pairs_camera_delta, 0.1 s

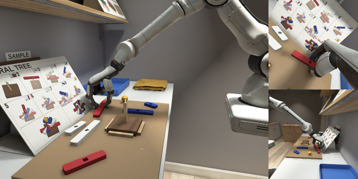R -162 73 877, 0 96 28, -100 -1 6, 29, tips 21 40 177, 34 89 178, 9 91 178, -14 57 94, -31 56 85. Base. Camera 354, 0 -96 -28

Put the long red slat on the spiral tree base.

position x=+0 y=+2 z=+0 grip=-10 thumb thumb_x=+0 thumb_y=+6 thumb_z=+0 index index_x=+0 index_y=-6 index_z=+0 middle middle_x=+0 middle_y=-5 middle_z=+0 ring ring_x=+0 ring_y=+0 ring_z=+0 little little_x=+0 little_y=+0 little_z=+0 | base forward=+0 left=+0 turn_left=+0.0
